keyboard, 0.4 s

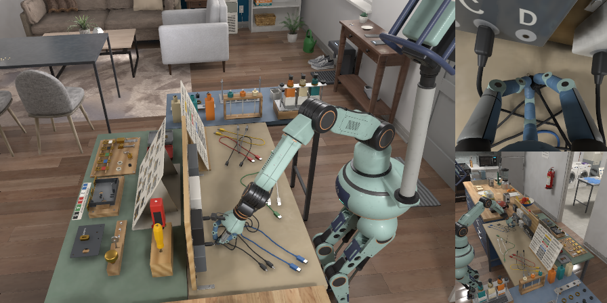R -53 1084 987, -52 85 -2, 19 14 97, 6, tips 0 -8 144, 13 6 146, -11 3 145. Base. Camera 1965, -1 57 82, 100 2 0

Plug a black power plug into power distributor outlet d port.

> d1 r6 x6 thumb 0 -3 1 index 4 2 4 middle -3 2 3
